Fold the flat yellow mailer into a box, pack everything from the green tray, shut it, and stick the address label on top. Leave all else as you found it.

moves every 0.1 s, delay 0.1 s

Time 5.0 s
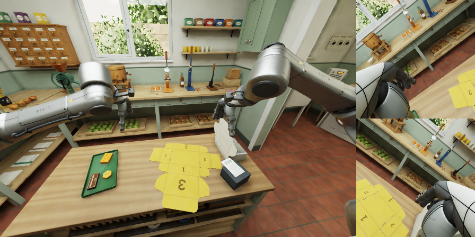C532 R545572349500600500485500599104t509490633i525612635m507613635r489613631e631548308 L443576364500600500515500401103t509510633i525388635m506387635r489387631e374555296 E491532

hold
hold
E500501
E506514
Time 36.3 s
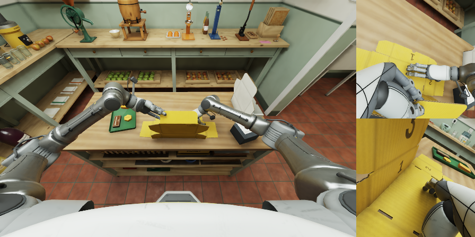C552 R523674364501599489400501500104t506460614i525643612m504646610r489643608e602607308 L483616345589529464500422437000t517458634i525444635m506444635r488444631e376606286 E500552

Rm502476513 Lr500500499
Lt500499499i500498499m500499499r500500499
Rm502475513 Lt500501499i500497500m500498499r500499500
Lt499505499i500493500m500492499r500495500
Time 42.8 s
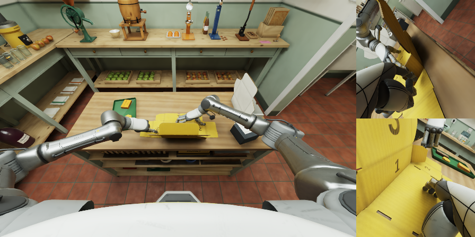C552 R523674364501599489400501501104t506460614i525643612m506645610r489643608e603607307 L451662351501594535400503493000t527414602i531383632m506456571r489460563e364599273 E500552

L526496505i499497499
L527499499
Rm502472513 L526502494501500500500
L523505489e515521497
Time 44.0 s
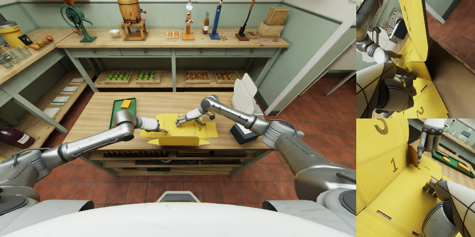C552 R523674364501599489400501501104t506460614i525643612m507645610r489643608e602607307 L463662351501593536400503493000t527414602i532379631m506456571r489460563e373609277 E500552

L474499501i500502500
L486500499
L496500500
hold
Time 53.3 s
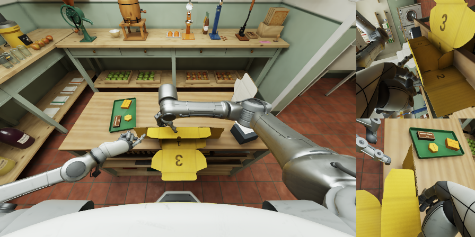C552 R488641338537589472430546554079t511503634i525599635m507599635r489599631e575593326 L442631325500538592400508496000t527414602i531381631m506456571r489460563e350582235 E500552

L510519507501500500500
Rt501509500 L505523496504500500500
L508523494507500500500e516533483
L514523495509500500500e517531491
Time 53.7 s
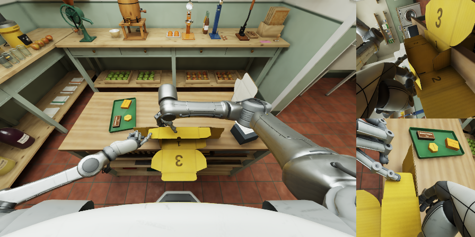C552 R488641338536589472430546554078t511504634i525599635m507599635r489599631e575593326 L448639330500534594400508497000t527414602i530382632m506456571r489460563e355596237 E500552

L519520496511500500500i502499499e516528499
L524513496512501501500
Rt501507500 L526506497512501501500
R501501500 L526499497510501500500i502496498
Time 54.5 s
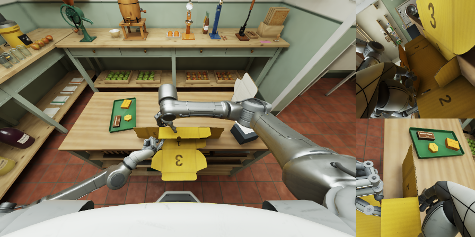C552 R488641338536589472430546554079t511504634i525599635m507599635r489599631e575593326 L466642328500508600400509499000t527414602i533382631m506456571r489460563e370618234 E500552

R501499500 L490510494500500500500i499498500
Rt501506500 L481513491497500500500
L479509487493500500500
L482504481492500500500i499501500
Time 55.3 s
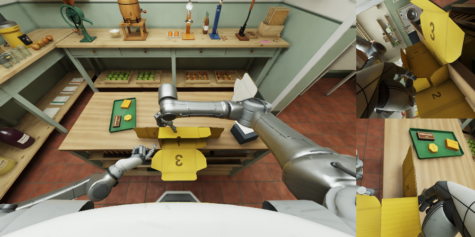C552 R488641338536589472429546554078t511505634i525599635m507599635r489599631e575593326 L453645318501518598400509499000t527414602i531381631m506456571r489460563e359603230 E500552

L462489483
Rt501505500 L477492489
hold
L500499500
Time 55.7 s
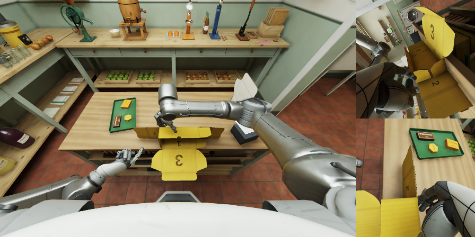C552 R488641338536589472430546554079t511504634i525599635m507599635r489599631e575593326 L439641311501519598400509500000t527414602i531381631m506456571r489460563e350583230 E500552

hold
hold
Lt498509510i499496498m500500504r500500501
Rt501504501 Lt491538531i497488493m500491527r499499517
Lt482592530i495485489m500461548r498478547
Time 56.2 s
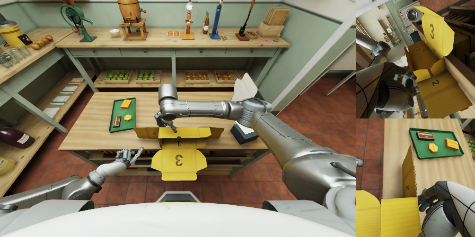C552 R488641338536589472430546554078t511504634i525599635m507599635r489599631e575593326 L439641311501518598400509499000t527416604i531380630m506456571r489460563e350583230 E500552

Lt482605509i495485487m500417541r497433555
Lt488584485i497489489m501416517r499405529
Lt495546479i499491492r502425502
Lt498519487m501478493r502463489
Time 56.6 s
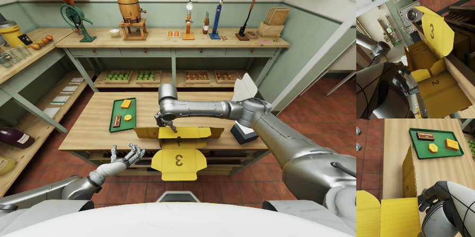C552 R488641338536589472430546554079t511503634i525599635m507599635r489599631e575593326 L439641311501518598400509499103t508520628i525363616m506384623r487400624e350583230 E500552

Rt501504500 Lm500489494r501486492
Lr500491494
hold
Lt500501499
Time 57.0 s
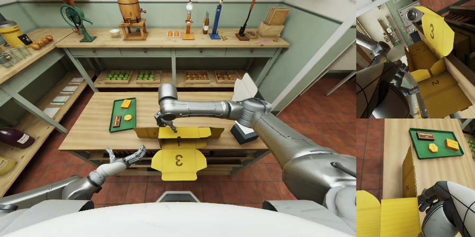C552 R488641338536589472430546554079t511503634i525599635m507599635r489599631e575593326 L439641311501518598400509499103t506539615i525357612m506359613r489359610e350583230 E500552

R502502500 L492503508499500501500
R502504500 L477510522498501501500
R501507501 L467514532497502500500
R501508501 L465515536497503500500
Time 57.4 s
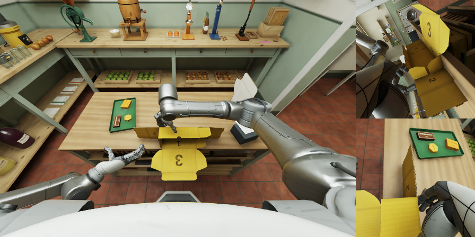C552 R488641338536589472430546554079t511504634i525599635m507599635r489599631e575593326 L434643316501520598400508500103t506539615i525357612m506357612r489357608e349580234 E500552

R502507500 L467514538496503501500
R503508500 L470512540494503502500
R503508500t501508501 L472511541493504502500
Rt501510501 L471511542494504501500
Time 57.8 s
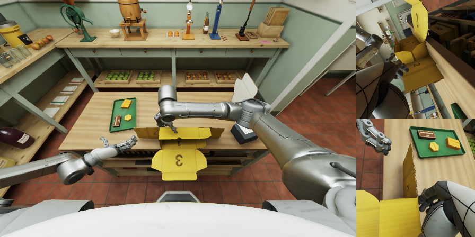C552 R488642338537589472430546554082t510500633i525599635m507599635r489599631e575594326 L422649329505524597400508504103t506539615i525357612m506357612r489357608e348574246 E500552

Rt502511501 L480511543492505501500
Rt502512501 L496510545489507502500
Rt502513501 L512506537490508502500e511492547
Rt502514501 L525503522494506500500e511494539
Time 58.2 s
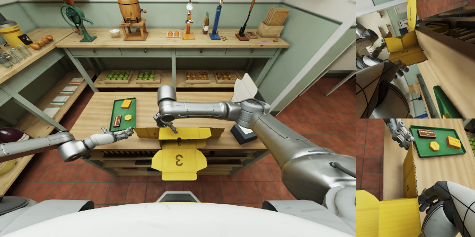C552 R488643338538588472430547554083t510499633i525599635m507599635r489599631e575594326 L412654348513533593401507511103t506539615i525357612m506357612r489357608e351570262 E500552

L531501510497504499500
Rt502515501 L533500504499504499500
Rt503516501 L534500500500503499500
Rt503517501 L534502496500502499500
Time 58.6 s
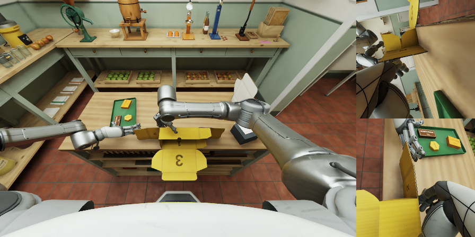C552 R488643338538588472431547554083t510499633i525599635m507599635r489599631e574594326 L424656357522540589402509520103t506539615i525357612m506357612r489357608e355570274 E500552

Rt503518501 L531502491
L528502485
Rt503519501 L520501477501498501500
Rt503520501 L511499469502495502500i500502501m501499500r500501500
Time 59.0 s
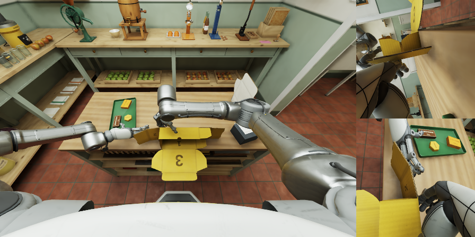C552 R488643338538588471430547554083t510499633i525599635m507599635r489599631e574593326 L436658354523540589403510521103t506539615i525357612m506358613r489357608e356576275 E500552

Rt503521501 L507497465503492504500m502499500r500503503
Rt504522501 L508496464504492504500t499496503i499504502m502501500r500505506
R503507500t504523501 L510497468504493503500t499490507i499506504m501503501r500506506e499531451
L511497476503495502500t498481512i499511507m501505502r500505505e503529458
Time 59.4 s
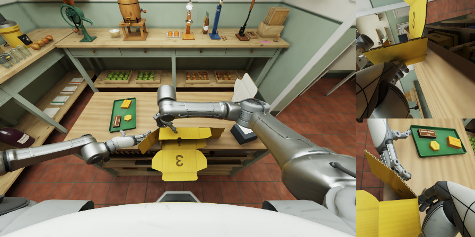C552 R488643338538588471430547554083t510499633i525599635m507599635r489599631e574594326 L440657341513539591401505512103t506539615i525360613m505360615r489359611e353584260 E500552

Rt504524500 L511498481503497502500t498482510i500511507m501506503r500505504
Rt504525500 L511498485503497502500t498478510i500515509m501508505r500506505
Rt504526500 L512498485t497487505i500509506r500506505
L513498485502498502500t497485505i500509505m501504503r500505504
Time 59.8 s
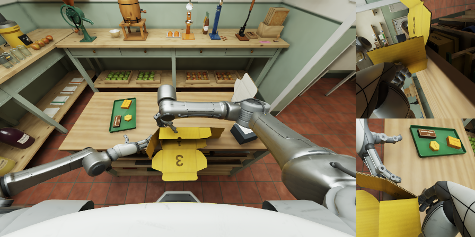C552 R488643338538588472430547554083t510500633i525599635m507599635r489599631e574593326 L443656334507536593400503506103t508521627i524371621m505369619r489365617e355595245 E500552

Rt504526500 L516499486502497502500t497493502i500504503m501501502r500504503
L519500485501497501500t496488503i500507503m501502502r500503503
Rt504527500 L519500482501498501500t496495501i500504503m502501502r500505503
L517500479501498502500t497488501i500508503m502501502r500505503
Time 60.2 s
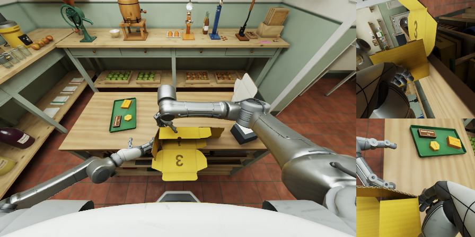C552 R488643338538588472430548554082t510501633i525599635m507599635r489599631e574593326 L450656328503535594400501502103t510505634i524382628m505380626r489372622e362608230 E500552

Rt505528500 L513500474t497491499i500510506m501505505r500505503
L510500469t498483498i500513506m501506505r500506505
R502506500t505529500 L513499472t497494498i500506504m500502503r500508505
R502503500 L518499479t498488501i500511505m500508504r500509504
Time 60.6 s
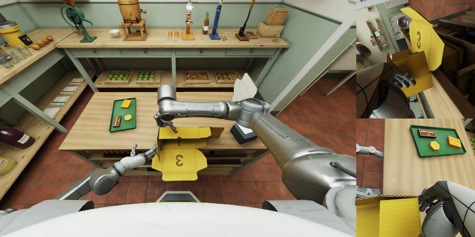C552 R488642339538588472430548554081t511501633i525599635m507599635r489599631e574593326 L454656319500535594400500500088t511494635i524391633m506387630r489378626e370615214 E500552

R502500500 L523499487t497518499i501497500m500504503r500511503
R501497501 L525499494t497517499m500508503r500511502e532522481
R500498501 L525499500t498515498i500496498m501503501e534524488
L526500503i500498499r500500499e537525492
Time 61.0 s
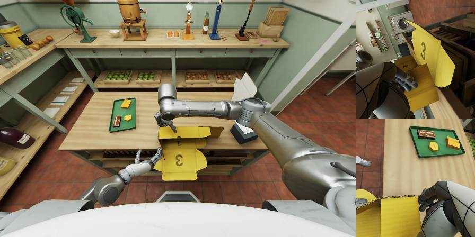C552 R488641339537588472430547554074t512509635i525599635m507599635r489599631e574593327 L463656311500534594400500500086t511498635i525396636m506396636r489394632e381622203 E500552

Rt503518498 L525500508t501497500i500503500m500502500r500498499e536524497
Rt503517499 L522499513t500498500i500501500m500500499r500499499e532522504
Rt502514499 L518499516500500500500t500489501i500506501m500503499r499502500
Rt502512499 L514500518t501477500i499513501m500507499r499503500
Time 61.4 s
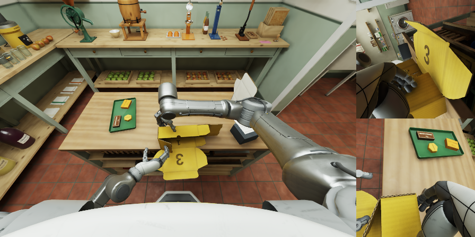C552 R488640339537589472430546554070t512512634i525599635m507599635r489599631e575592327 L473655314500534594400500500086t510500634i525396635m507399636r489401631e396632201 E500552

Rt502509499 L510500518t501474500i499515501m500509500
Rt501508499 L506500518t501470495i499519499m500512499r500502500
Rt501506500 L503500516t501480495i500516498m500513499r500505500
Rt501505500 L500499515t498510500i501500499m500500501r500502500
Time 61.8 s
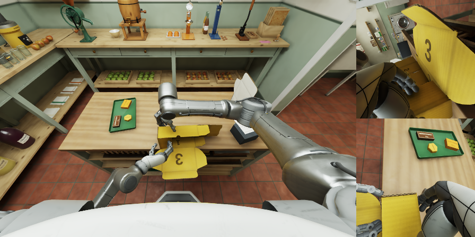C552 R488640339537589472430546554071t512512634i525599635m507599635r489599631e575592326 L478655322501534594400500501046t515474634i524413636m507408635r489405631e403638206 E500552

Rt501504500 L499499513499500500500i501496500m500501501r500503500
R500502498t500503500 L498499512r500504500e501504513
Rt500501500i501500500 L500500510499499500500i500503500m499500500r500508500e502504511
Rt500500501 L504501509500499500500t500492500m499502500r500509500e506505511
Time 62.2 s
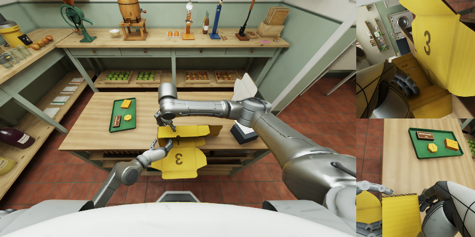C552 R488640339537589472429546554072t512511634i524599635m507599635r489599631e575593326 L477655326501535594400500501051t513481634i525415635m507410635r489408631e404640211 E500552

Rt500499501 L505501508i500504500r500501500e506505509
Rt500498500 L503501506501500500500t501492499r500501500e502503508
Rt500498500 L499500505t500494499i500503500m500503500r499501500
Rt500497500 L497500504t500495499i500503500m500503500r499501500
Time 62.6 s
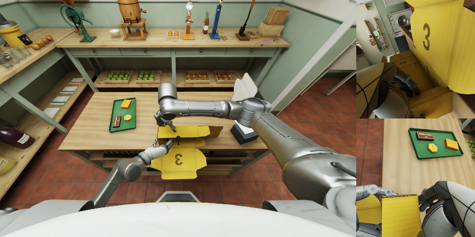C552 R487640338536589472429546554074t512508634i525599635m507599635r489599631e575593326 L479656330500534594400500500044t514476634i525419635m506412635r489414631e406641214 E500552

Rt499497500 L496500503t500495500i500503500m500503500r500501500
Rt499496500 L495500502t500496500i500504500m500503500r500501500
L495500502t500497500
Rt499497499 L496499502t500497499i500505499m500503499
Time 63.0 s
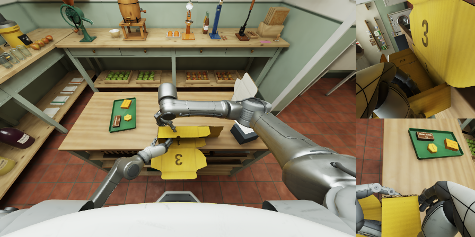C552 R487640338536589472429546554076t511506634i525599635m507599635r489599631e575593326 L477656332500534594400500500036t515471633i525421636m506416635r489415631e404641216 E500552

Rt500497499 L497499501t500497500i500505499m500503500r500501500
Lt500498500
Rt500498500 Lt499498500i500504499
Lt500497499i499506499m500502499r500501500
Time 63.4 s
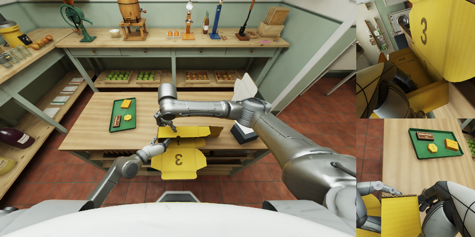C552 R487640338536589472430546554079t511504633i525599635m507599635r489599631e575593326 L476656333500534594400500500030t516468633i525423635m506419635r489416631e402640217 E500552

R501499499 Lt500495499i499506499m500503499
Lt500495499i499507499r500501500
Lt500495499i500507499m500502500r500502500
Lt500494499i500507499m500502500
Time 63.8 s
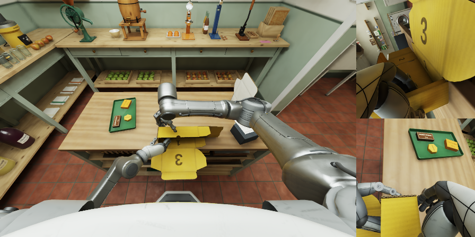C552 R487640338536589472429546554080t511502634i525599635m507599635r489599631e575593326 L475656333500534594400500500024t516464632i524426635m506422634r489417631e402640217 E500552

Lt500493498i500507499m500502500r500502500
L501499499t500492498i499507499m500503500r500502500
Rt500501501 Lt500492497i499508498m500503500r500502500
Rt500502501 Lt500491498i499508498m500503500r500502500
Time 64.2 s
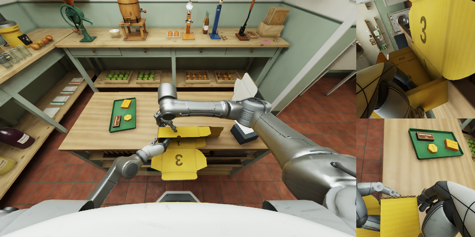C552 R487640338536589472429546554081t511501633i525599635m507599635r489599631e575593326 L475656333500534594400500500017t517460632i525429635m506424634r489419631e402640216 E500552

Lt499495499r500502500
R502502500t501504500 L502500499t499495499m500502500r500502500
Rt501505500 Lt499494499i500507499m500502500r500502500
R502502499 Lt499494498r500502500
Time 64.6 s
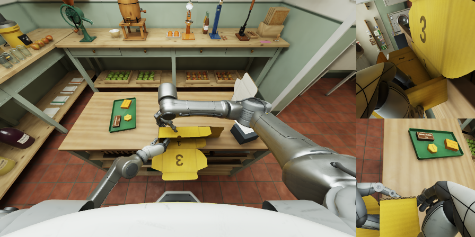C552 R488640338536589472429546554082t510500634i525599635m507599635r489599631e575593326 L476656333500534594400500500012t517458632i524432634m506427634r489422631e403640216 E500552

Rt501506501 Lt499493498m500502500
Rt501506501 Lt500489496i499508497m500502499r500502500
Rt501507501 Lt500485495i499510497m500503499r500503500
Lt500482493i499511496m500503499
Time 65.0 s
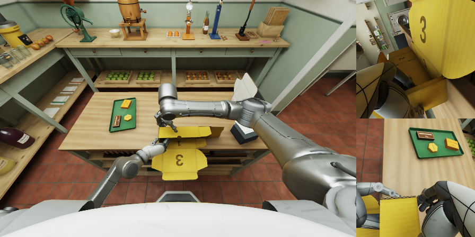C552 R488641338536589472430546554081t510501634i525599635m507599635r489599631e575593326 L476656333500534594400500500010t517458632i525433635m506430634r489424631e403640217 E500552

Rt501508501 Lt500481492i499511496m500503499r500504499
Lt501480491i498512496m500504499r500504499
Lt501479490i498513495
R502494503t501505501i500504500m500504500r500504500 Lt501478490i498514495m500503499r500502500
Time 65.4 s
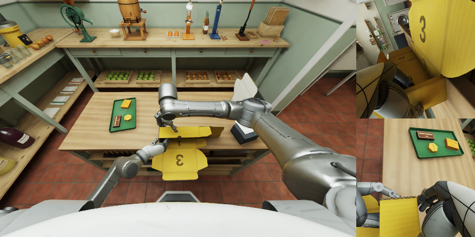C552 R488641338537589472430546554082t510501634i525599635m507599635r489599631e575593326 L475656333500534594400500500005t518456632i525435634m506433633r489428630e403640217 E500552

R505479513t500503501i500505500m500505500r500505500 Lt501477489i498515494m500503499r500502500
R510469523 Lt501476489i498516494m500504499r500502500
R518471531t499495499 Lt501477489i498517494r500502500
R525478537t499495499 L501499502497500500500t500477489r500502500
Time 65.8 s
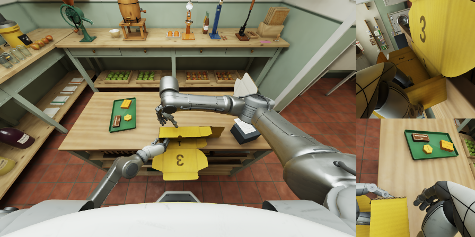C552 R489635342536589472429546554082t511504635i525603635m507602635r489603631e576588328 L476656333500534594400500500004t518455631i525435635m506434633r489431630e403640217 E500552

R528480539 L500496507489500500500t500477489i497518493m500505498r500502500
R530484538500499502500 L499494512482500500500t500478490r500502500
R533491536501496506500t500499500 L497494515478500500500t500478490r500502500e519512535
R537499534502492510500t500499500 L496494516478500500500t500476489i498519493
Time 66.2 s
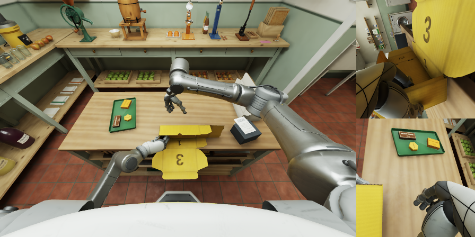C552 R501625360535589472428545554088t510499634i525603635m507603635r489604631e583581329 L475655335501547588400501501004t518454632i524435635m506434633r489433630e409644220 E500552

R540505532503489514500 L495495517478500500500t500476489m500506499r500502500
R541509529503488516500 L494497517478500500500t500476489
R542510529503487517500 L493499517478500500500t500476488i498520492m500506498r500503499
R542510530503487517500 L491500518479500500500t499476488
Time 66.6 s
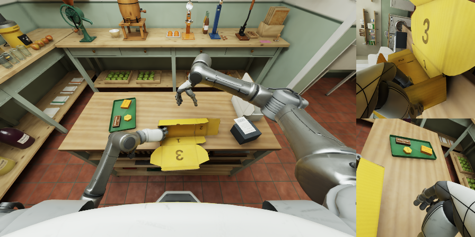C552 R514627372524595478416531545089t510498634i525603635m507603635r489604631e597582323 L474655341502570572400501501003t518454632i524435635m506434633r489434631e411646239 E500552

R541510530503487516500 L489501519479500500500t499476488
R534508525503489514500 L489502520479500500500t499476488
R519504513 L488503520479500500500t498481492i498517494m500504499r500501500
R506500503 L487504519479500500500t498482492i498516494m500504498
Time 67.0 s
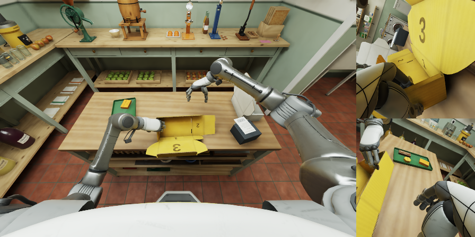C552 R530631386503599485405508529089t510498634i525603635m507603635r489604631e605585318 L469655348502588547400502501003t518454632i524435635m506435634r489435630e410642260 E500552

R499499499501500500500 L485505519479500501500t498479490i498518493m500505498
L484506520479500501500t499475488i498519492m500506497r500503499
L484507520479500500500t499476488
L483507520479500500500t498475488i497520492m500507497
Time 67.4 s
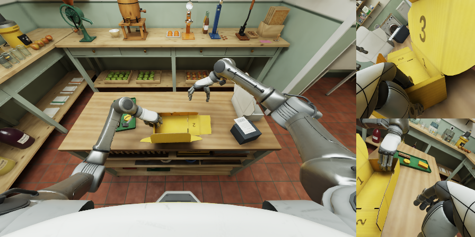C552 R533632388499599486403503526089t510498634i525603635m507603635r489604631e605586317 L463659356502599513400502500003t518455632i525435635m506435634r489435631e410635278 E500552

R500499498 L482508519480500500500t498475488
L481509519480500501500t498475488
L480511519480500501500t498475488
L482509516483500501500t498475488
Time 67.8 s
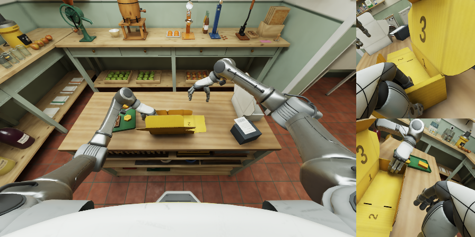C552 R533632387500599486404503526089t510498634i525603635m507603635r489604631e606586317 L457662362503599485400503500003t518455632i524435635m507435634r489435631e411625295 E500552

L490504507491500501500t498475488
Lt498475488
Lt498475488r500502500
Lt496480491i499516494m499505498r500501500
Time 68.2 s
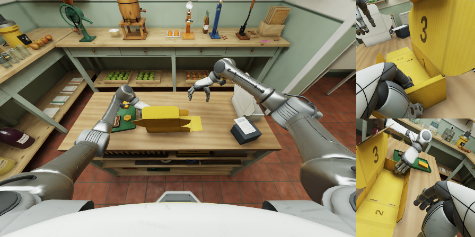C552 R533632387500599486404503526089t510498634i525603635m507603635r489604631e606586316 L451665366502594465400503500003t518455632i523435635m507435633r489435630e413617304 E500552

L500500499500500500500t495484493i500514495m499504498
Lt495484493
Rt501508502i500507498m500503500 Lt495484493
R500499499t506537503i501520494m500515499r499508499 Lt495483493i498513495m500503499
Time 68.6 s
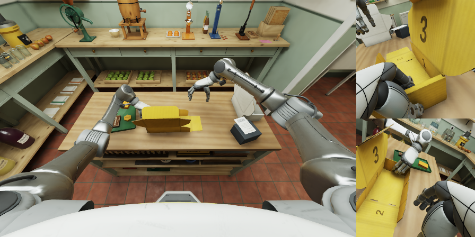C552 R533632387500599486404503526089t510498634i525603635m507603635r489604631e606586317 L451665367502594466400502500004t518456633i525436635m506435633r489435631e413617304 E500552

Rt512569494i503540480m499535494r497519496 Lt495483493
Rt517588472i503539476m498547485r494538485 Lt495483493
Rt514569467i502527480m498540481r493541478 Lt495483493
Rt509539474m499522486r495530480 Lt495483493
